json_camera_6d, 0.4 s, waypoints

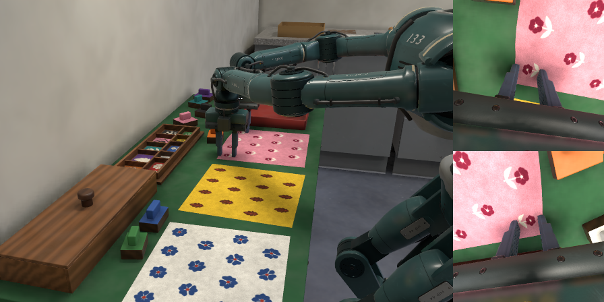R 47 -73 1373, 0 92 40, -98 -9 20, 30. L 1 2 1199, 0 92 40, 97 9 -21, 30. Base. Camera 490, 0 -92 -40
{"right": {"position": [0.047, -0.073, 1.373], "rotation": [-0.218, 0.387, -0.896, -0.976, -0.089, 0.199], "gripper": 0.030}, "left": {"position": [0.001, 0.002, 1.199], "rotation": [0.226, -0.391, 0.892, 0.974, 0.089, -0.208], "gripper": 0.030}, "base": [0.000, 0.000, 0.000]}

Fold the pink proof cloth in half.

{"right": {"position": [0.049, -0.070, 1.375], "rotation": [-0.218, 0.387, -0.896, -0.976, -0.089, 0.199], "gripper": 0.022}, "left": {"position": [0.007, 0.006, 1.200], "rotation": [0.226, -0.394, 0.891, 0.974, 0.081, -0.211], "gripper": 0.022}, "base": [0.000, 0.000, 0.000]}
